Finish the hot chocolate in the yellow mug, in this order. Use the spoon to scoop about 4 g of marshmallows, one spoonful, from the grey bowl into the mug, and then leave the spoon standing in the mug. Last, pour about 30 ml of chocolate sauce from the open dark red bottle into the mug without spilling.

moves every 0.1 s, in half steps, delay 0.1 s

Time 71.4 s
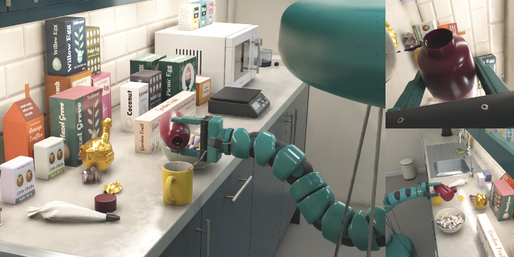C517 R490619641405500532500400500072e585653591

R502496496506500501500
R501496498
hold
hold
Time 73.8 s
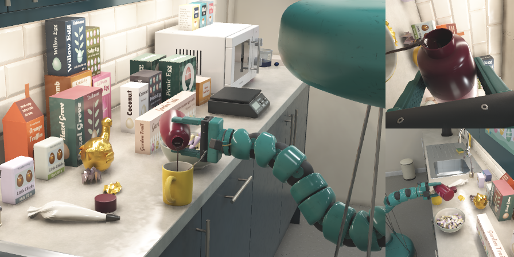C517 R491619641405498532500400497072e585654591

R499498502471500498500
R499496502465500497500
R500498500468500496500
R500498500471500498500
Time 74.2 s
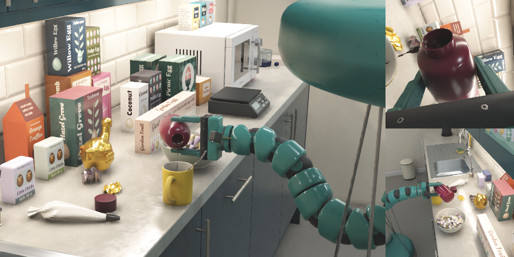C517 R491619641405507532499401517072e580647586

R501500498478500499500
R500502496488500498500
hold
R499498497502500501500
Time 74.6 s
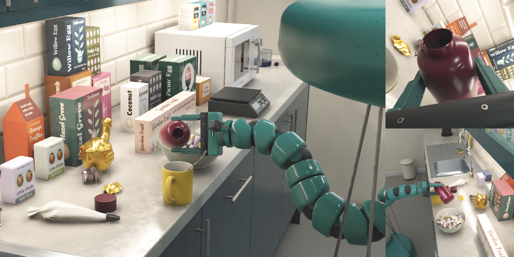C517 R491620641406513530497405531072e577644585

hold
hold
hold
hold
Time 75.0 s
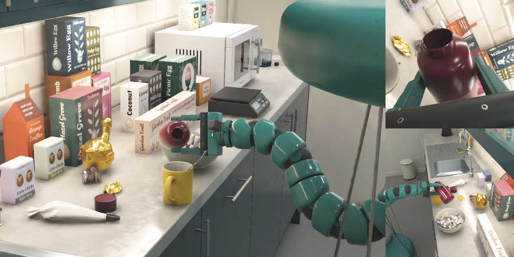C517 R490620641406512530497405531072e578644585

hold
R501496498497500501500
R501494498490500501500
R501492498481500501500
